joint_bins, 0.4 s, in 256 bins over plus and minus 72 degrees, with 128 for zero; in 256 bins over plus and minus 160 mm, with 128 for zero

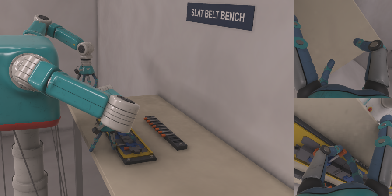R joints 56 55 -74 136 57 -88 6, 319 -196 22, 16 -1 -99, 7 100 0, 6, tips 0 -10 123, 88 0 115, 0 10 123, -88 0 115. L joints 77 99 -89 130 -89 68 -132, 325 399 106, 1 0 -100, -100 -1 -1, 62, tips 0 37 123, 97 0 108, 0 -38 123, -96 0 108. Torso joints 470. Base. Camera 8 -1377 586, 34 90 -29, 94 -35 3

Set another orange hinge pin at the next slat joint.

131 130 131 123 143 131 114 0 128 128 128 122 128 131 128 128 128 133 128 131 128 128 128 128 128 128 128 125 128 128 128 128 128 128 128 128 128 128 128 128 128 128 128 128
